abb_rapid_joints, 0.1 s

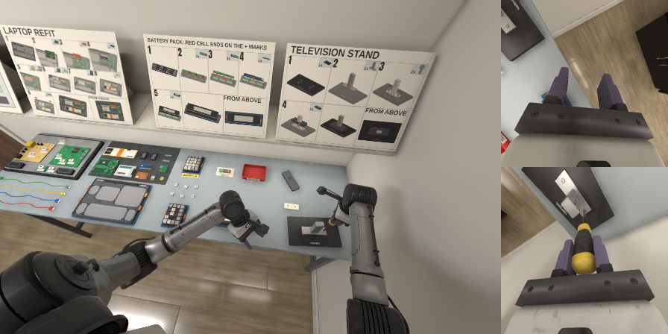R joints 47 -6 -33 45 20 -90 106, 624 -42 194, -1 0 -100, 98 20 -1, 29. L joints -1 21 -15 111 54 -91 111, 359 155 182, -5 -57 -82, -100 9 0, 50. Torso joints 574. Base. Head 40 56. Camera 214 46 912, 43 36 -83, 64 -77 0
T_ROB_R: MoveAbsJ [47.4,-5.8,-32.9,44.9,20.2,-89.7,105.6], vmax, fine, tool0;
T_ROB_R: g_MoveTo 28.7;
T_ROB_L: MoveAbsJ [-1.2,21.1,-15.1,110.7,54.1,-91.5,110.6], vmax, fine, tool0;
T_ROB_L: g_MoveTo 49.6;
Set_torso [574.2];
Set_base [0.0,0.0,0.0];
Set_head [40.0,55.9];

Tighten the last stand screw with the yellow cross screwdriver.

T_ROB_R: MoveAbsJ [47.3,-5.5,-33.0,46.4,20.1,-90.7,105.2], vmax, fine, tool0;
T_ROB_R: g_MoveTo 0.3;
Set_base [0.1,0.0,0.0];
Set_head [39.9,55.9];
